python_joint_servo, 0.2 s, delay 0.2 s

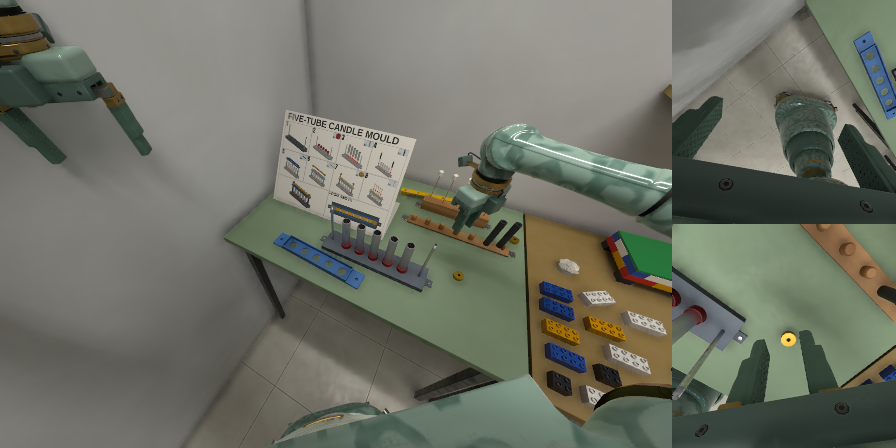R joints 73 70 -72 101 117 -108 51, 447 -412 956, -2 -1 -100, 22 -97 0, 30. L joints 123 41 -97 80 155 -131 87, 523 272 1201, 0 1 -100, 0 -100 -1, 110. Torso joints 344. Base. Camera 141 -16 1379, 66 -14 -74, -21 -98 0
right.servo_j([1.281, 1.226, -1.253, 1.756, 2.034, -1.888, 0.891])
right.gripper.move(0.030)
left.servo_j([2.147, 0.721, -1.695, 1.392, 2.706, -2.284, 1.517])
left.gripper.move(0.110)
torso.move(0.344)
base.move(0.000, 0.000, 0.000)

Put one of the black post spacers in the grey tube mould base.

right.servo_j([1.234, 1.271, -1.186, 1.469, 2.030, -1.850, 0.450])
